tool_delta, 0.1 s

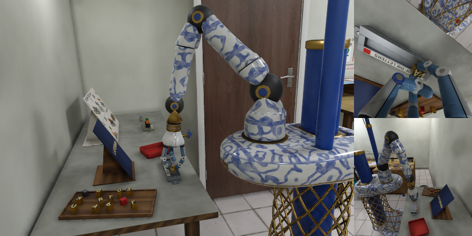R -45 481 1009, -9 99 -4, 23 -2 -97, 27, tips 0 28 103, 16 9 146, -16 9 146. Base. Camera 523, -1 27 96, 100 5 0

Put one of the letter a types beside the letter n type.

R499500503500511500485t500500499i488499495m512499495
